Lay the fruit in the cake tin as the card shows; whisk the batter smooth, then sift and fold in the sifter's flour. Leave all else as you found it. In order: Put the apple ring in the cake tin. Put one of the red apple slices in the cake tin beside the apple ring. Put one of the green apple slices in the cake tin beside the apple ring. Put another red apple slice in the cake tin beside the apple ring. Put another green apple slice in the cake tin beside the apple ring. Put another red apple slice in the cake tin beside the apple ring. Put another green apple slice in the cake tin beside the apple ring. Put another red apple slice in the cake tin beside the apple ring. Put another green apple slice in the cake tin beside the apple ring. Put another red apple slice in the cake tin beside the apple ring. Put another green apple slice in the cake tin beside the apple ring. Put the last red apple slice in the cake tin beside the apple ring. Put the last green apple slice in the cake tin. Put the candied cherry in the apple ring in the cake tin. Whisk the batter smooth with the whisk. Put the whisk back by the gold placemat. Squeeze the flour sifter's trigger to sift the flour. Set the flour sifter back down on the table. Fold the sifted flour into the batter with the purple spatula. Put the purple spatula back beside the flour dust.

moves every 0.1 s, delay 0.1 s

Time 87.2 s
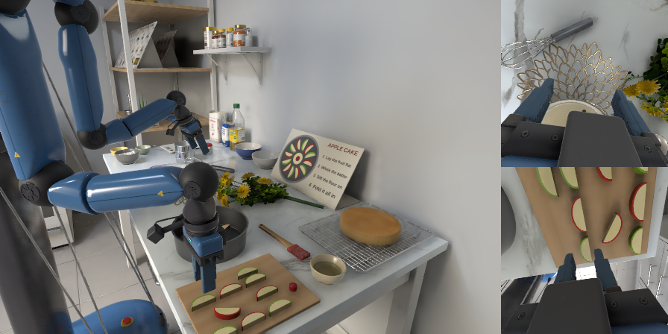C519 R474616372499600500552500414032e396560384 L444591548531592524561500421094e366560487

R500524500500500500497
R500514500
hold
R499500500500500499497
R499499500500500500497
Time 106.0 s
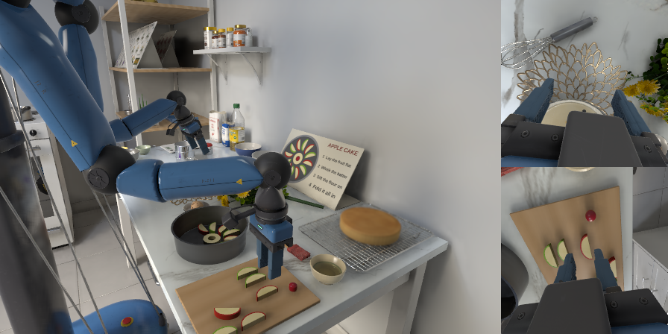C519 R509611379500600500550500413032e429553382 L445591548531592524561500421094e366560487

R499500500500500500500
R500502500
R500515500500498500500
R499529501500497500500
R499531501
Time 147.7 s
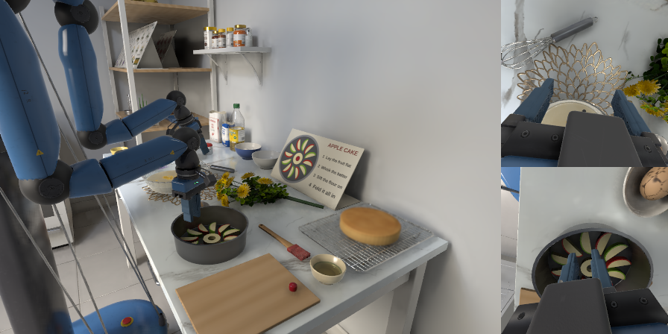C519 R457608436501600500547499588023e394560386 L444591548531592524561500421094e366560487

R547488460
R550497459500502500500
R550500458
R549500458499502499500
R550500458499502499500
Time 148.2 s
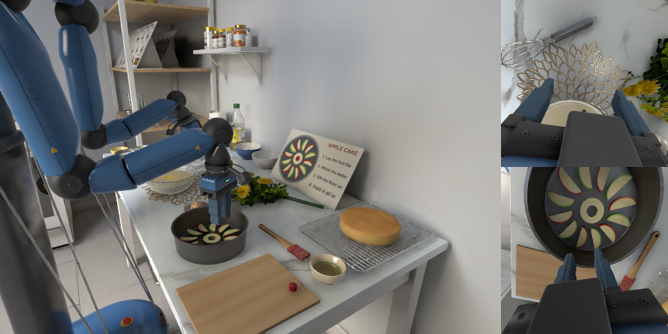C519 R481601415499600501550499587032e407559390 L445591548531592524561500421094e366560487

R550500458499502500500
R550500458499502500500
R550501458499502499500
R549506458
R546512461500501499500
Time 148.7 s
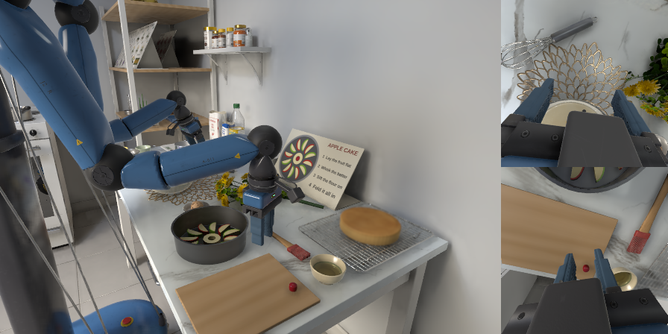C519 R508601393500600500553500585032e429552387 L444591548531592524561500421094e366560487

R532520473
R516524486
R505516495
R501505499
hold
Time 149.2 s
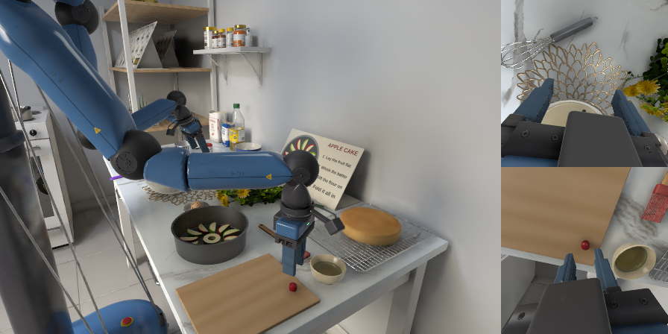C519 R522610380500600500554500584032e443545383 L445591548531592524561500421094e366560487

hold
R501515500
R502529500500501500500
R502530500
R501524500500500500497
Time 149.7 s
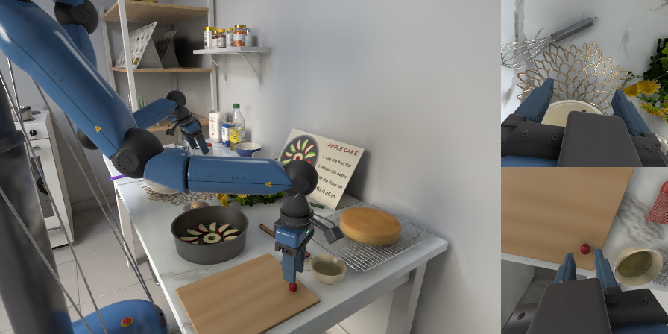C519 R523617381500600500554500584032e444544383 L444591548531592524561500421094e366560487

R500513500
hold
hold
R499500499500500500497
R499500499500500500497
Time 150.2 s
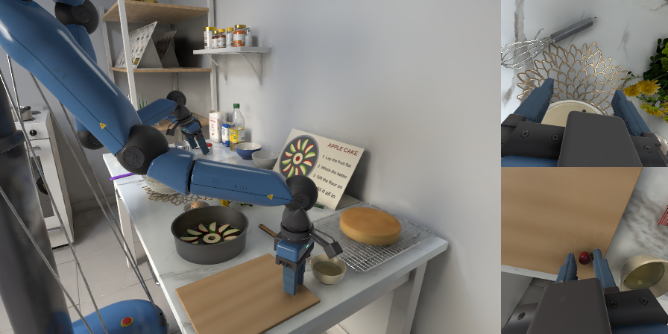C519 R523623381500600500554500584029e446542383 L444591548531592524561500421094e366560487

R500500500500500500497
R500500500500500500497
R500500500500500500497
R500499500500500500497
R500499500500500500497
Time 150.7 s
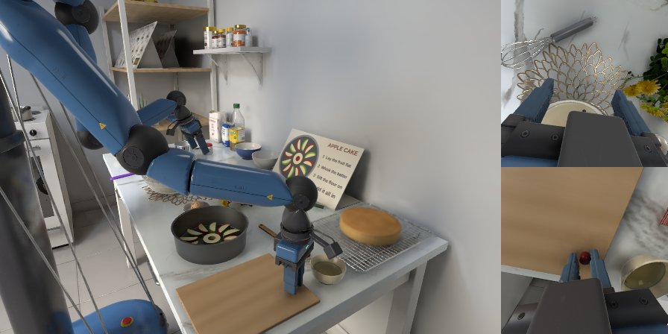C519 R523624380500600500554500584021e446542383 L444591548531592524561500421094e366560487

R500500500500500500497
hold
R500500500500500500497
hold
R500500500500500500497
R500498500
R500487500
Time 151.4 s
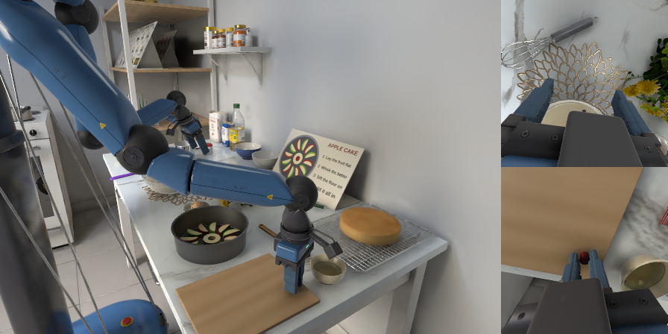C519 R523623380500600500554500584018e446542383 L444591548531592524561500421094e366560487

R498474502
R492460507
R485453514
R473462525
R462476535
